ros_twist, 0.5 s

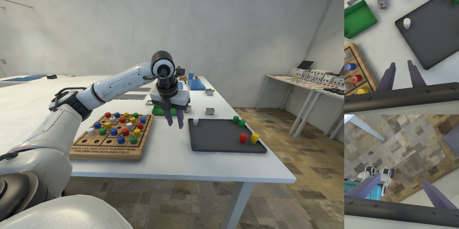R 328 -338 275, 0 0 -100, 0 -100 0, 128. L 471 375 92, 34 11 -93, 32 -95 0, 38. Base. Head 45 28. Camera 135 64 376, 63 62 -46, 70 -71 0

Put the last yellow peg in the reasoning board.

right_twist: {linear: {x: 0.000, y: 0.000, z: 0.000}, angular: {x: 0.00, y: 0.00, z: 0.00}}
right_gripper: {position: 0.128}
left_twist: {linear: {x: 0.197, y: -0.215, z: 0.000}, angular: {x: 0.00, y: -0.06, z: -0.26}}
left_gripper: {position: 0.038}
cmd_vel: {linear: {x: 0.000, y: 0.000}, angular: {z: 0.000}}
head: {pan: 0.00, tilt: 0.00}
